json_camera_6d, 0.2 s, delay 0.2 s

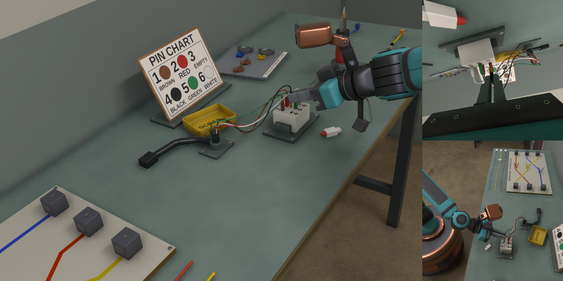R 184 -96 994, -69 11 72, -60 48 -64, 6. Camera 589, -10 -82 -56
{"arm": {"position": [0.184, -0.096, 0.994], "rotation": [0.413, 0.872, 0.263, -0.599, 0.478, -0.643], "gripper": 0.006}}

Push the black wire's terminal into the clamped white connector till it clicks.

{"arm": {"position": [0.185, -0.088, 0.999], "rotation": [0.413, 0.872, 0.263, -0.599, 0.478, -0.643], "gripper": 0.000}}
